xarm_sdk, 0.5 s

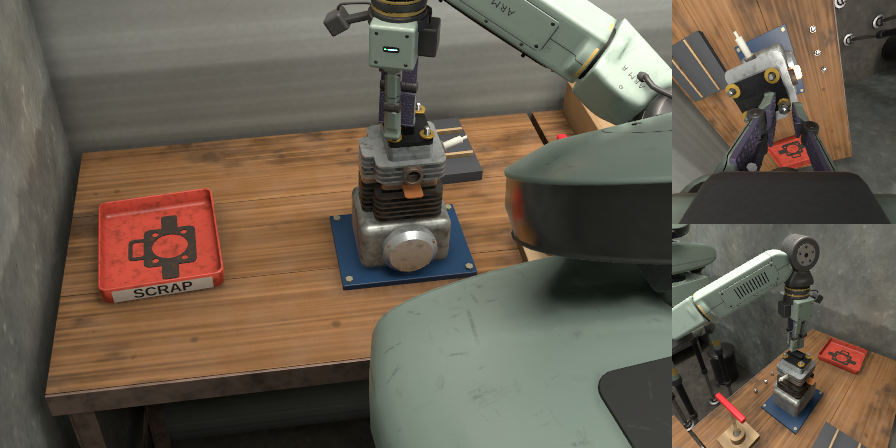R 693 -1 248, 0 0 -100, -88 48 0, 21. Base. Camera -133 288 846, 73 -19 -66, -26 -97 -2
arm.set_servo_cartesian([692.8, -0.9, 248.0, -179.9, 0.0, -118.5])
arm.set_gripper_position(145)
base.move(0.0, 0.0, 0.0)

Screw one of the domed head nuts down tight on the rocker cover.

arm.set_servo_cartesian([692.8, -0.9, 248.0, -179.9, 0.0, -54.0])
